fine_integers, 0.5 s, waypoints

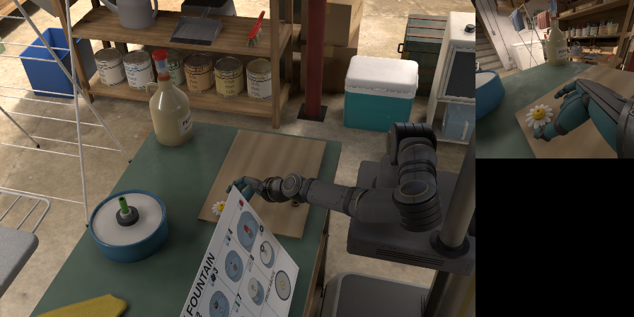R 495 125 49, 68 36 -63, 47 -88 0, 46, tips 13 -1 104, 12 79 106, 6 37 62. Base. Camera 151 1020 1063, 25 -70 -67, -96 -28 -6
49533,12454,4860,-25866,-6381,-12254,4598,1296,-70,10443,1248,7892,10567,561,3684,6188,0,0,0

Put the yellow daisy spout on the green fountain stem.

51808,13685,2873,-25778,-6463,-12308,4140,1251,405,10436,1248,7539,10617,562,3685,6199,0,-2,0
